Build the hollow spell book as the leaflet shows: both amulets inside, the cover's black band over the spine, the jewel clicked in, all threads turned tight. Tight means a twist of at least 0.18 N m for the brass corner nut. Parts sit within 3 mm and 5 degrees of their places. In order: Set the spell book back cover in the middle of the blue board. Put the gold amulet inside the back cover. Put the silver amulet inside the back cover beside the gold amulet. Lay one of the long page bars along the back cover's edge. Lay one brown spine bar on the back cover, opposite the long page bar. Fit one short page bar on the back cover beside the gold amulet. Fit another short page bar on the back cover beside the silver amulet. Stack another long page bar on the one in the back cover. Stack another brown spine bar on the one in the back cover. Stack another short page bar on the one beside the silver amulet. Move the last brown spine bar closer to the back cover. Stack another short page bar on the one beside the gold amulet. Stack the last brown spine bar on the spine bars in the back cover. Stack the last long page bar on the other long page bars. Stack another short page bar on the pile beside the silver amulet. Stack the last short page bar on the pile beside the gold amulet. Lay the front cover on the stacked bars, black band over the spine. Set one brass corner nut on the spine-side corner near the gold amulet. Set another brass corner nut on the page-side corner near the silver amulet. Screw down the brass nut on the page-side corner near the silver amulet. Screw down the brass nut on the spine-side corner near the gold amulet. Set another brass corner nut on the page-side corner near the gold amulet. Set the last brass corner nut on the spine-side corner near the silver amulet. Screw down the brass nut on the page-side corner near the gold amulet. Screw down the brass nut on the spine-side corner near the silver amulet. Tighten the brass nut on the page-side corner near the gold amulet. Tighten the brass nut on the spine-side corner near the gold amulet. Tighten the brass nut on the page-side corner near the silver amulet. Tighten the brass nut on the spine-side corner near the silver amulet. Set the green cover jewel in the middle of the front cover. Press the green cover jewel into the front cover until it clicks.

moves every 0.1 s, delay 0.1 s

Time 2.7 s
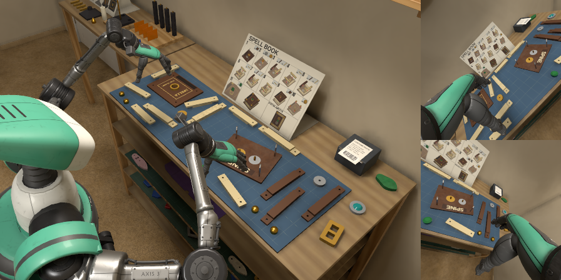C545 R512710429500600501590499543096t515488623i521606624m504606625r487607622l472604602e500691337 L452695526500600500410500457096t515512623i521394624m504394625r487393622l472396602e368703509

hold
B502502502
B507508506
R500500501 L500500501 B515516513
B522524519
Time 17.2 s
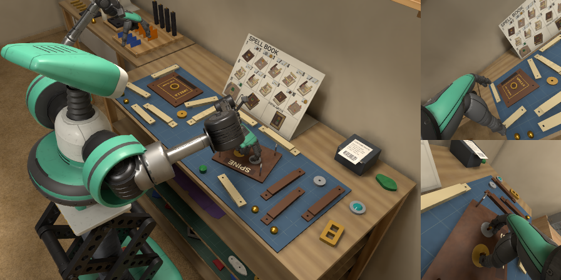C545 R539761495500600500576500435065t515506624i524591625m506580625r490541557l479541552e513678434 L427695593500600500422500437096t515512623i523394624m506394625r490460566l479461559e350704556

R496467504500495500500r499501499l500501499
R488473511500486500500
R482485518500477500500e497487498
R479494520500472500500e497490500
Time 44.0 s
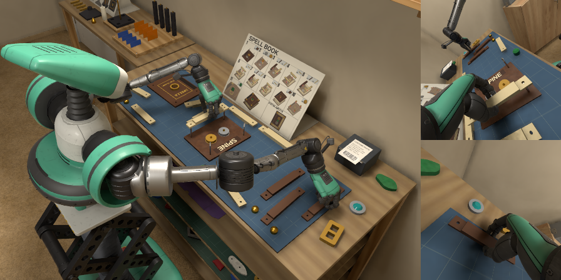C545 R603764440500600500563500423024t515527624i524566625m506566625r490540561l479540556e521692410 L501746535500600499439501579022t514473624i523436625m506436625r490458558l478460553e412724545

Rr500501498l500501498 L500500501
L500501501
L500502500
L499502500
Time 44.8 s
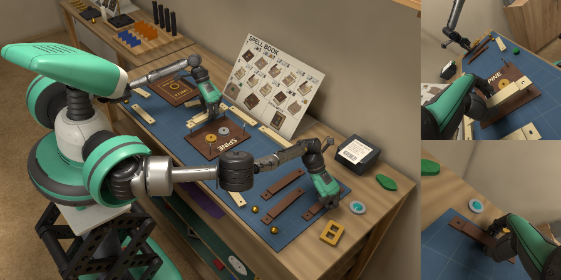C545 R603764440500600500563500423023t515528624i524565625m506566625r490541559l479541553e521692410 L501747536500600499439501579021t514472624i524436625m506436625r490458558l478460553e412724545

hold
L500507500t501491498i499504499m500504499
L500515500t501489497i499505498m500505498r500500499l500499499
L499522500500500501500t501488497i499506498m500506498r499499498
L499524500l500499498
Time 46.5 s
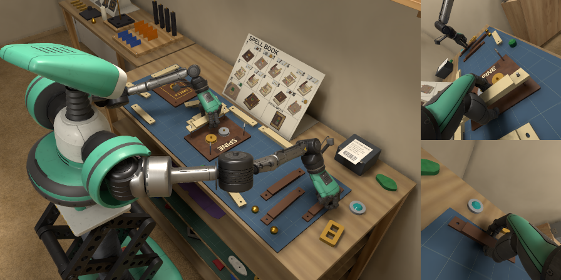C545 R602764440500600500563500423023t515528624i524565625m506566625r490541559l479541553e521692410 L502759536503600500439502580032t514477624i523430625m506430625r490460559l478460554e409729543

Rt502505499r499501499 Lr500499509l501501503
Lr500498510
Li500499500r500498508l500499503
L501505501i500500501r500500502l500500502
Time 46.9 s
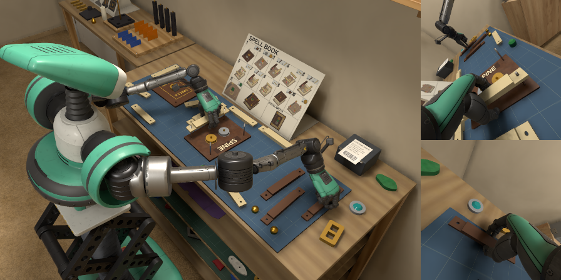C545 R602764440501600500563500423023t515528624i524565625m506566625r490541559l479541553e521692410 L501760536502600500439501579033t515477624i523429625m506429625r490460566l479461558e409730543

L500493501500500502500r500500498
L498491500i500501500
L498492500500500502500r500500498
L499493501
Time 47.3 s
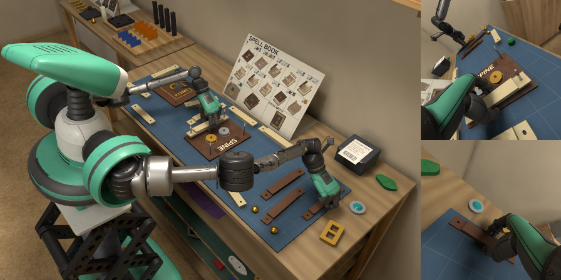C545 R603764440500600500563500423022t516528624i524565625m506566625r490542559l479541553e521692410 L501761536498600499439500579034t515477624i523428626m506428626r490459568l478461560e410729543

L500495501
L500497501
hold
Li500502499m500501499
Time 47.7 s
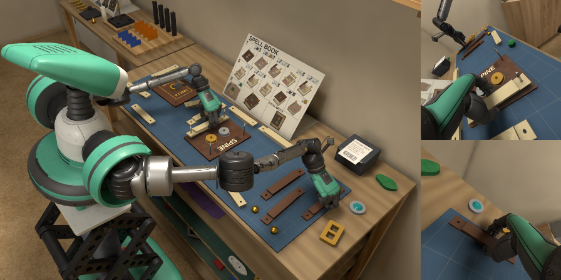C545 R603765440500600500563500423022t516528624i524565625m506565625r490542559l479541553e521692410 L501759536497600499439499579034t515477624i524428626m506428626r490460567l478461560e410728543

Rt500505499m500499500 Lt500496501i500501500m500501500
Lt500496500
Lt500496500i500499500
Lt500495500
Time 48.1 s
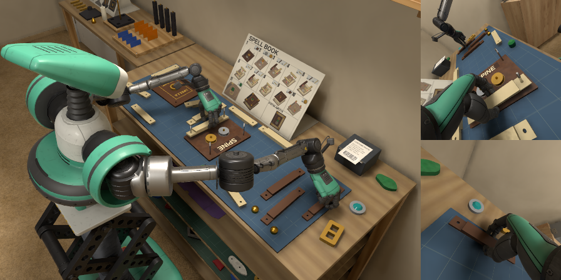C545 R603765440500600500563500423023t515528624i524565625m506566625r490542559l479541553e521692410 L501758537497600499439499579031t515475625i524429625m506429625r490460567l478461560e410728543

hold
Lt500496500
Lt500498499i500502500m500503499r500500499
Lt500494498i500504500m500505499r500500497l501499498
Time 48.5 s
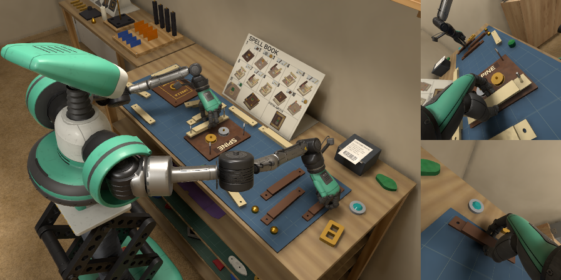C545 R603764440500600500563500423023t515528624i524565625m506566625r490542559l479541553e521692410 L500758537497600499439499579028t515471625i524428625m506429626r490460567l478461560e410728543

Lt501490497i499506499m500507498
Lr500500497l501499497
Lt501490497m500506498r500500497
Li500504499l500500498
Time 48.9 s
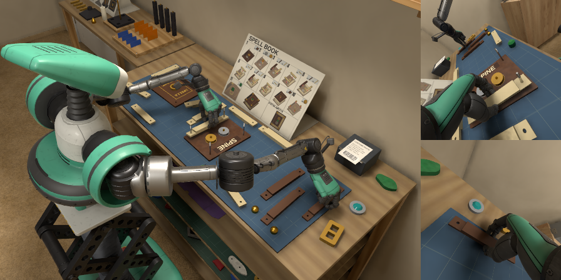C545 R603765440500600500563500423023t515528624i524565625m506566625r490542559l479541553e521692410 L500759537497600499439499579024t515470624i523431625m507431625r490460564l479460557e410728543

Lt500492498r500500497l500500498
Lt500495499i500503500m499504499l500500498
L499500500t500496499m499505498r500500497l500499498
L499499500t501494498i500504499l500499498
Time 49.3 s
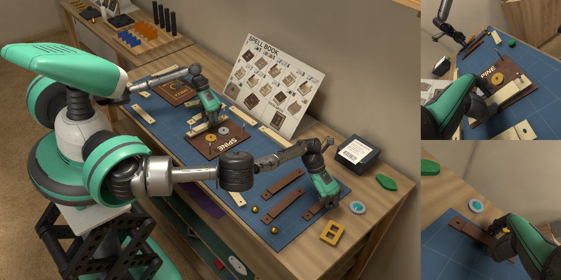C545 R603765440500600500563500423023t515528624i524565625m506566625r490542559l479541553e521692410 L501758536497600499439499579019t515466623i523431625m507432625r490460560l479460555e410728543

L498499500
L498500499m500505499r499499498l500499498
L499503499
L499509499
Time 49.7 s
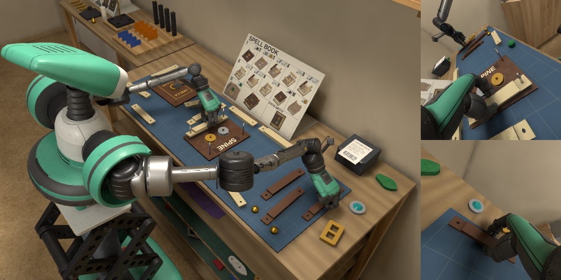C545 R603765440500600500563500423023t515528624i524565625m506566625r490542559l479541553e521692410 L500758536497600499439499579019t515466623i524432625m506432625r490459558l479459552e410728543

L500514499t501493499r500499499
L500518500
L500522501
L501526501r500498499
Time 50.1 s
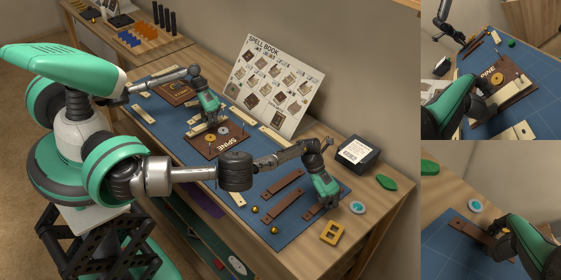C545 R602764440501600500563500423023t515528624i524565625m506566625r490542559l479541553e521692410 L500759536498600500439499579019t515467623i524432625m506433625r490458557l478458551e410728543

L501528501
L501529501
Lt500495499r500500501
L504503503500500501500t499500500i499502500m500502499l501501503
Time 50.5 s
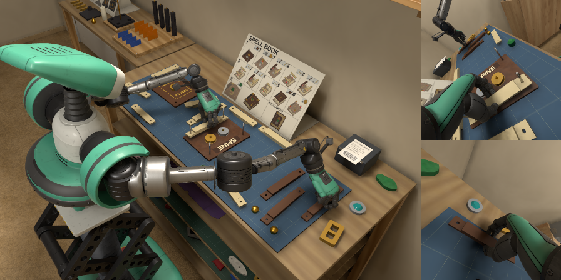C545 R602764440501600500563500423023t515528624i524565625m506566625r490542559l479541553e521692410 L500759536499600500439499579019t516467622i524432625m506433625r490457556l478458551e410728543

R504503503 Lt499506502i500501501m500500501r500501505l501503505
L503504502499500499500t499507502i500500501m500499500r500502506l500502504
Lt498507502
Lt496508502l500500502
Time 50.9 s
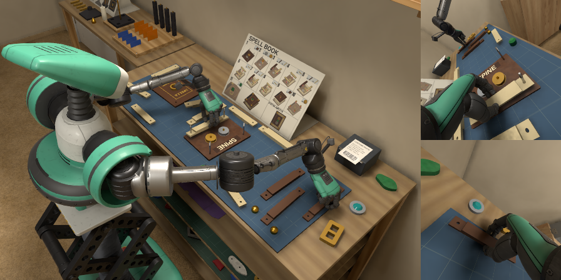C545 R603765440500600500563500423023t515528624i524565625m506566625r490542559l479541553e521692410 L502759537498600501439498579021t518469623i524432625m506433625r490458560l479461555e411728543

L500505501499500500500t497512502i500497500m500497500r500500502
L500506502499500499500t497513502r500500502
L499507502499500498500t497514501r500500502l500500502
L498509502t497514501r500500502
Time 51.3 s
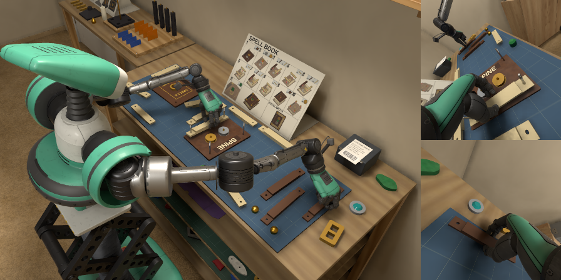C545 R603765440500600500563500423023t515528624i524565625m506566625r490542559l479541553e521692410 L502758536499600500439500579027t516471624i524430626m506430625r490459564l478461557e411728543

L498509503499500499500t498501501i500506500m500504500r500501502l501500502
Lt499501501m500505500
R500501501 L499509503t500501501i500506499m500505500
Lt499501501i500502499m500505500
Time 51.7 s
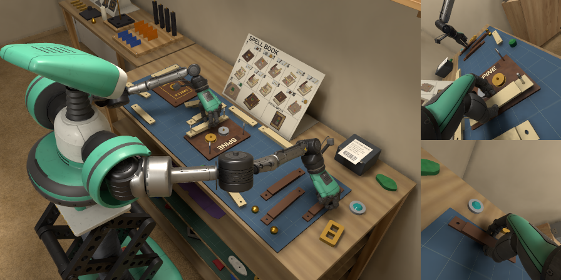C545 R602765440500600500563500423023t515528624i524565625m506566625r490542559l479541553e521692410 L501759537501600499439501579022t516470623i524433626m506432625r490460566l479461560e409729543

Li500501500m500501500
Lm500499500
Lt499501502
Li500501500
Lt499500501
Lt499501500i499504499m500503499
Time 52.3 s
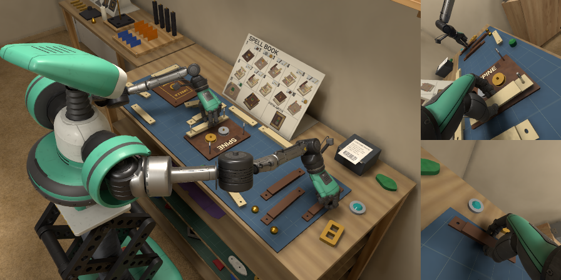C545 R602765440500600500563500423023t515528624i524565625m506566625r490542559l479541553e521692410 L501759537501600499439501579021t516469623i524433626m506433626r490460566l479461560e409729543

Lt500497499i499507498m500505498r500500498l500500498
Lt500493498i499508498m500506498r500500497
Ll501500497
Lr500500497
Lr500500497l501500497
Lr500500497
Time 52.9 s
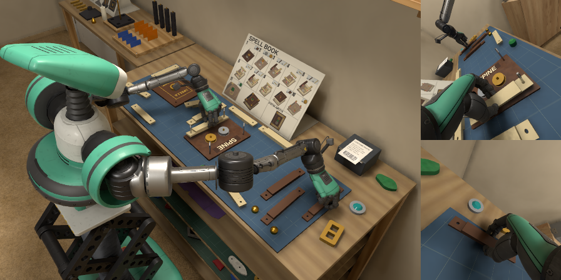C545 R602765440500600500563500423023t515528624i524565625m506566625r490542559l479541553e521692410 L501759537501600499439501579019t516468623i524434626m507434625r490460562l480461556e409729543

hold
L500508501r500500497l500500498
L501507502
L502508502
L502509502r499499498l500499498
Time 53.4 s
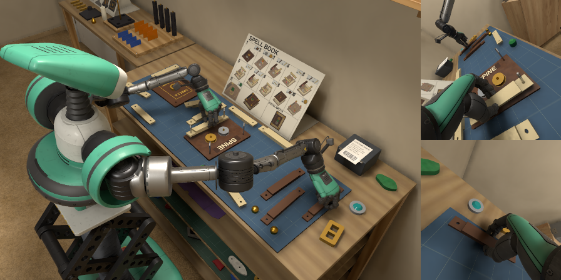C545 R602765440500600500563500423023t515528624i524565625m506566625r490542559l479541553e521692410 L501759537501600499439501579019t516468623i524434626m507434625r491460559l479461553e410729543

L501511502
L501513502
L500514501r500498499l500499499
L500516501
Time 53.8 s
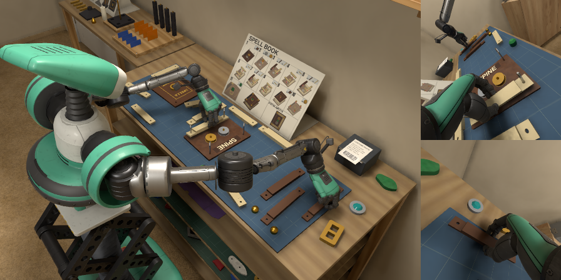C545 R602764440501600500563500423023t515528624i524565625m506566625r490542559l479541553e521692410 L501759537501600499439501579019t517468623i524434626m507435625r490459557l479460552e410729543

L499517501
L499518500
hold
L500519501t500496499i499504499m500503499
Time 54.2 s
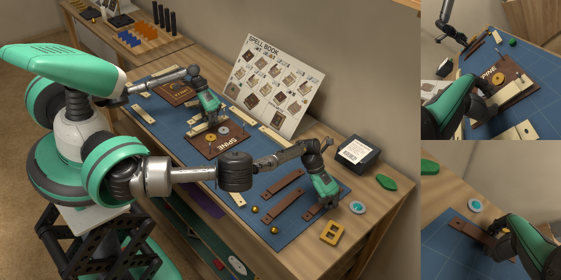C545 R602764440501600500563500423023t515528624i524565625m506566625r490542559l479541553e521692410 L501759537502600500439501579019t516469623i524434626m507435625r490458556l478459551e409729543

Lt500499500i500501500m500501500
Lt500501500i500499500m500499500
Lt500501501i500498500m500498500
Lt500503501i500498500m500498500
Lt500504502i500498500m500497500
Lt500505502i500498500
Lt499506503
Lt499507503
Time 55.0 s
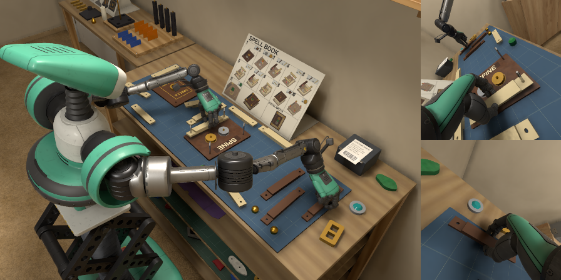C545 R602764440501600500563500423023t515528624i524565625m506566625r490542559l479541553e521692410 L501759537502600500439501579023t517469621i524430626m507430625r490458556l478459551e409729543

hold
Lt499508504
Lt499509504
hold
Lt499510504
Lt499511504
hold
Lt499512503
L499519501
L498521502498500502500t499512503
L497523502t499506503i500507499m500504500r500502510l501502509
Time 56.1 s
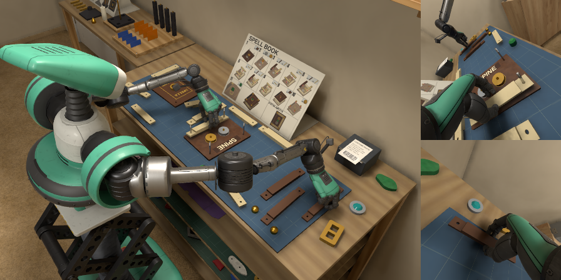C545 R602764440501600500563500423023t515528624i524565625m506566625r490542559l479541553e521692410 L501759537502600500439501579026t516471622i524430626m507430625r490458556l478459551e410729543

Lt499504502m500505500
Lt500504502l500501507
L499522502498501502500t500508502i499501500m499500500
Lt500504502i499503499m499502499
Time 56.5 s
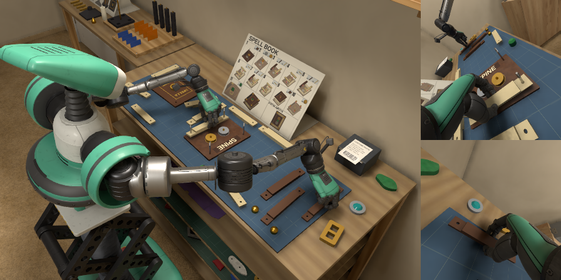C545 R602764440501600500563500423023t515528624i524565625m506566625r490542559l479541553e521692410 L501759537501600500439501579021t515469622i525433626m507433625r490460566l479461559e410729543

Lt501500501i499505498m500504498r500500497l500500497
Lt501497500i499507498m500505498l501500497
Lt501497501r500500497
Lr500500497l501499497
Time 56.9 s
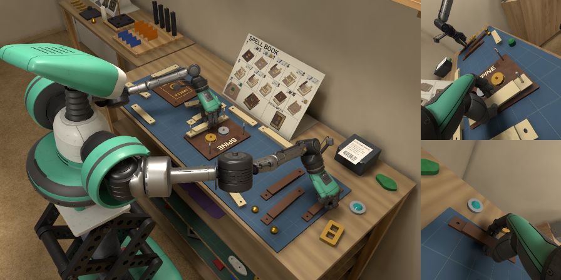C545 R602764440501600500563500423023t515528624i524565625m506566625r490542559l479541553e521692410 L501759537500600499439501580020t515468621i524433625m506433625r490460564l479461557e410729543

hold
Lr500500497
Lr500500497l500500498
hold
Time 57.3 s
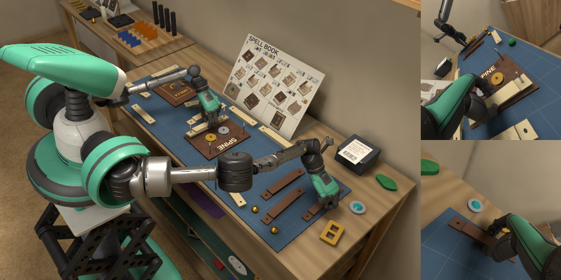C545 R602764440501600500563500423023t515528624i524565625m506566625r490542559l479541553e521692410 L501759537501600499439501579020t515468621i524433625m506433625r490460561l479460555e410729543

L499520502r500499497l500500498
L500520502
hold
L501521503r499499499l500499499
L501523503
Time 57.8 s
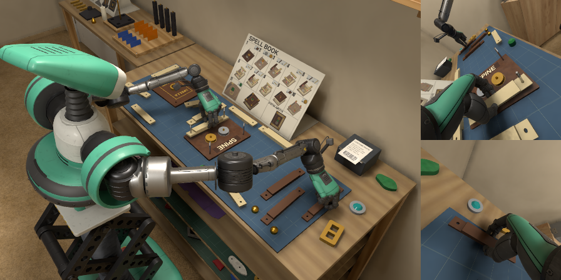C545 R602764440501600500563500423023t515528624i524565625m506566625r490542559l479541553e521692410 L501759537500600499439501580020t515468621i524433625m506433625r490459557l479460552e410729543

L500525502
L499527501r500498499l500499499
L499528501
L499529501
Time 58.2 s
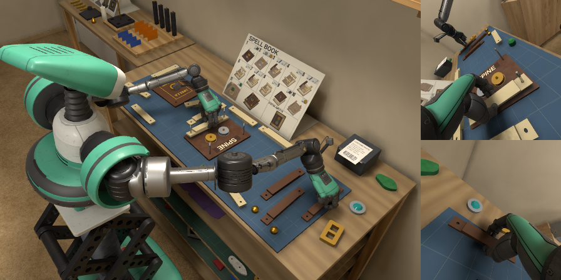C545 R602764440501600500563500423023t515528624i524565625m506566625r490542559l479541553e521692410 L501759537501600500439501580020t516468621i524433625m506433625r490458556l478459551e410729543

L498530501
L503503503500500500500
hold
hold
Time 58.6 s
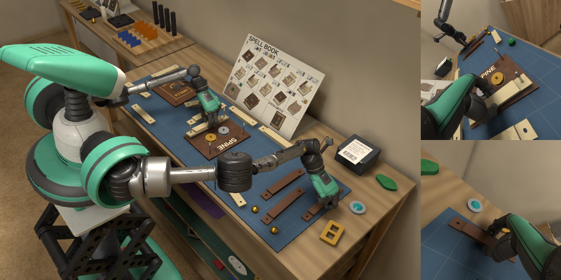C545 R602764440501600500563500423023t515528624i524565625m506566625r490542559l479541553e521692410 L501759537500600501439500580020t515468622i524433625m506433625r490457556l478458551e410729543

L500505501499500500500t498495499
hold
L500505501i500504499
L500506501499500500500t499498500i500502500m500501500
